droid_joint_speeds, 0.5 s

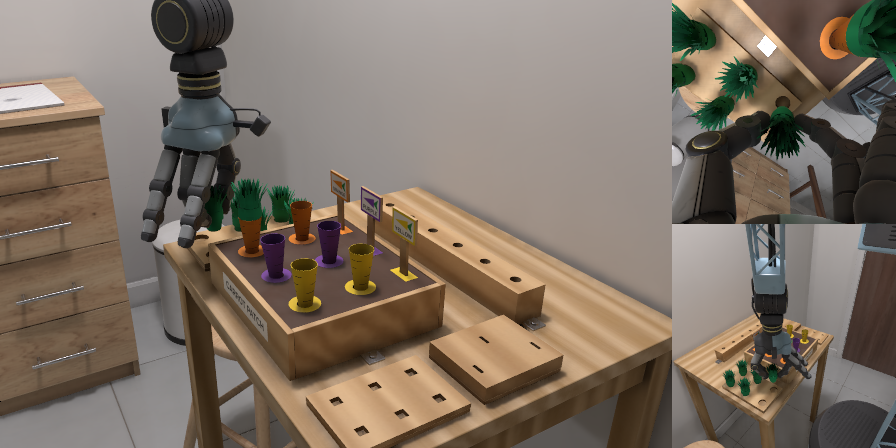R joints -77 69 -19 120 -64 -19 -99, 307 396 95, 1 0 -100, -62 -79 0, 27, tips 0 -29 176, 30 118 163, 0 22 178, -30 116 165. Torso joints 814. Camera 217 -503 472, 28 87 -42, 95 -31 0

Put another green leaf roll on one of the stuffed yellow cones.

[0.19, -0.45, -0.04, 0.31, -0.43, 0.08, 0.11, 0.92, 0.000, 0.000, 0.000, 0.000, 0.000, 0.000, 0.000, 0.000, 0.000, 0.000, 0.000, 0.000, -0.002]
